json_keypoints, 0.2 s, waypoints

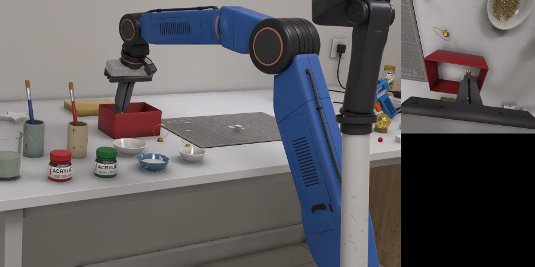R 1102 84 60, 33 0 -95, -1 100 0, 3. Camera -575 938 552, 79 -54 -27, -54 -84 9
{"arm": {"points": [1062.9, 83.4, 173.9, 1102.0, 72.1, 60.4, 1101.9, 95.5, 60.4]}}

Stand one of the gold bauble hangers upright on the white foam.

{"arm": {"points": [1063.2, 83.9, 172.9, 1102.2, 66.0, 59.4, 1101.9, 102.4, 59.4]}}
